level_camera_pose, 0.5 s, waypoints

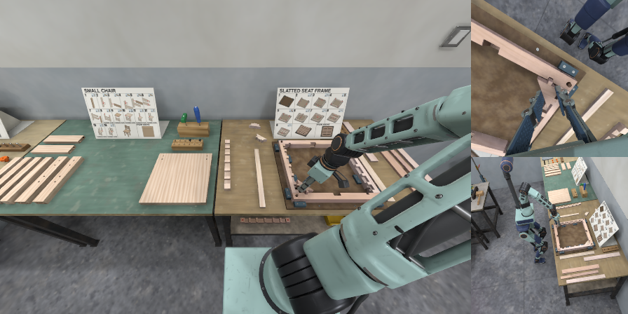R 307 608 366, -10 99 11, -71 1 -71, 30. Base. Head 0 49. Camera 688, 0 75 66, 100 0 0
R577652342490599511429501429030 B500500500 E500500

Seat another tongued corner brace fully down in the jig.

R577654341490599511429501429022 E500499
